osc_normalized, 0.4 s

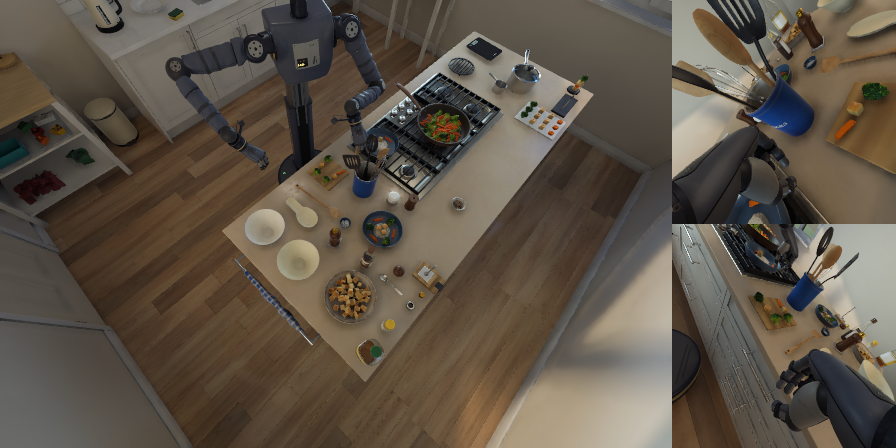R 369 -366 1029, 0 0 -100, 57 82 0, 16, tips 15 31 124, 21 62 125, 4 63 125, -13 63 122, -27 65 109. L 474 134 1032, 1 14 -99, -100 5 0, 6, tips 15 -32 124, 15 -62 125, 7 -43 73, -10 -41 63, -22 -40 57. Base. Camera 1322 -398 2210, -38 19 -91, 39 92 3

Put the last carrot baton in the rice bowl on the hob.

[0.000, 0.000, 0.000, 0.000, 0.000, 0.000, 0.66, 0.000, 0.000, 0.000, 0.000, 0.000, 0.000, 0.000, 0.000, 0.000, 0.000, 0.000, 0.000, 0.000, 0.000, 0.000, 0.190, -0.525, -0.183, 0.137, 0.012, 0.188, 0.87, 0.000, 0.000, 0.000, 0.000, 0.000, 0.000, 0.000, -0.002, 0.007, -0.001, 0.006, 0.007, 0.005, 0.006, 0.005, 0.000, 0.000, 0.000]
